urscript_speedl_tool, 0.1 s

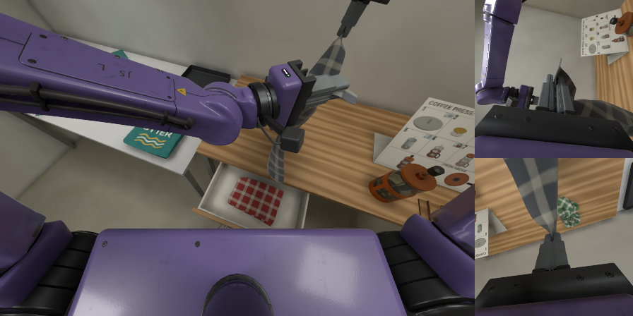R 266 193 464, 10 96 24, -86 -4 50, 3. L 169 184 236, 95 0 30, 0 100 0, 6. Base. Head 0 62. Camera 1522, 0 88 47, 100 0 0

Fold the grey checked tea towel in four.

speedl(in_tool([0.000, 0.000, 0.000, 0.00, 0.00, 0.00]), a=5) # right
rq_move(243) # right
speedl(in_tool([0.000, 0.000, 0.000, 0.00, 0.00, 0.00]), a=5) # left
rq_move(255) # left
set_base([0.000, 0.000, 0.00])
set_head([0.00, 0.00])
